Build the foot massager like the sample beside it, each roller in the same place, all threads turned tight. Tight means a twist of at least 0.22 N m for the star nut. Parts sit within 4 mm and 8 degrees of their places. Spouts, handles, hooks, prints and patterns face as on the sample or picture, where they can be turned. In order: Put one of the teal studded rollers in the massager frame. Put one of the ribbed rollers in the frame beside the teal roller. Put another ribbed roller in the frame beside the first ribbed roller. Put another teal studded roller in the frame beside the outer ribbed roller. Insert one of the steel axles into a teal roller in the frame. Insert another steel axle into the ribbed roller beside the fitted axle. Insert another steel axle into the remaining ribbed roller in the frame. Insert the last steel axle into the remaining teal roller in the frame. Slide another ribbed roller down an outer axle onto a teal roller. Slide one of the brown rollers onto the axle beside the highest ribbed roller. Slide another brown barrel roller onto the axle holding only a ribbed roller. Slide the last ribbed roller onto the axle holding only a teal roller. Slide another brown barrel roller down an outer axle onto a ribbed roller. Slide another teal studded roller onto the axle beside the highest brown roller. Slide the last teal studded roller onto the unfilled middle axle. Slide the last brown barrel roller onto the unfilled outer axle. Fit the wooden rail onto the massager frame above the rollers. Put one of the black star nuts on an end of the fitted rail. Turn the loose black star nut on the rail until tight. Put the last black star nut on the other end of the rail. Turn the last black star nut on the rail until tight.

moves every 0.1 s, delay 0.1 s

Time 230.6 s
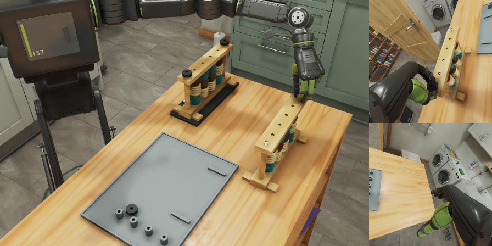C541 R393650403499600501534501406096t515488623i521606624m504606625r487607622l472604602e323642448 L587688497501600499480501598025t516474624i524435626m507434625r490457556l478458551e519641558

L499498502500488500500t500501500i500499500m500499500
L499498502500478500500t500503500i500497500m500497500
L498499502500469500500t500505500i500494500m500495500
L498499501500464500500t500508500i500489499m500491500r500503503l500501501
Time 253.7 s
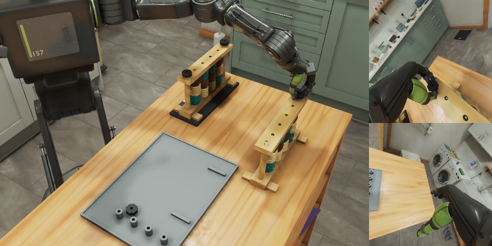C541 R393650402499600501535501406096t515488623i521606624m504606625r487607622l472604602e323642448 L587688498499600500412499452026t516475624i524434626m506434625r490460564l479461557e517636547

L498498500500548500500t500482495i499510497m499507497l501499498
L498499500499548500500r500500497l500499498
L498498500499548500500r500500497l500500498
L498498500499545499500l500500498
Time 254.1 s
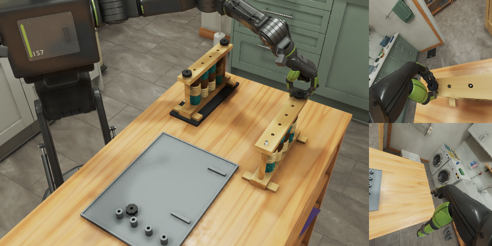C541 R393650403499600501534501406096t515488623i521606624m504606625r487607622l472604602e323642448 L587688498500600500402499520025t516474624i524434626m506435625r491460560l479460554e519639566

L498498500499542499500i498511497r500499498l500499498
L498498501500540500500
L498498501500539500500t501485496i498510497m500506498r499499498l500499498e501499487
L498498500500537500500t501483496i498511497m500507498r499499499
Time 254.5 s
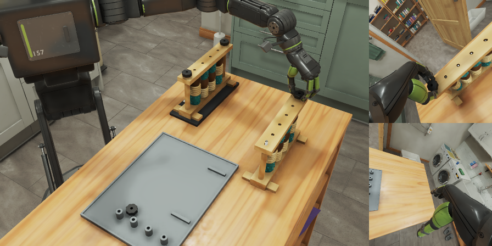C541 R393650403499600501534501406096t515488623i521606624m504606625r487607622l472604602e323642448 L587688498500600500433500574025t515474624i524434626m506434625r491459558l479459552e519641571

L498498500499534500500
L498498501499528500500t501485496i499509497m501506498r500498499
L498498501500517499500t501488497i499508498m501504498
hold
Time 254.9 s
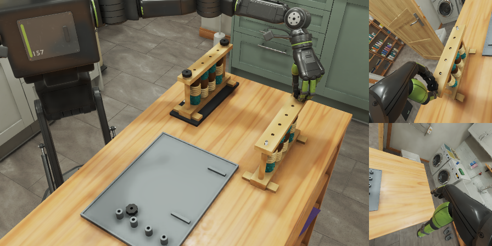C541 R393650403499600501534501406096t515488623i521606624m504606625r487607622l472604602e323642448 L587688497500600499475501597025t515475625i524434626m506435625r490458556l478458551e519641560

L497498501
Lt500487497
hold
Lt500491498i499506499m500503499
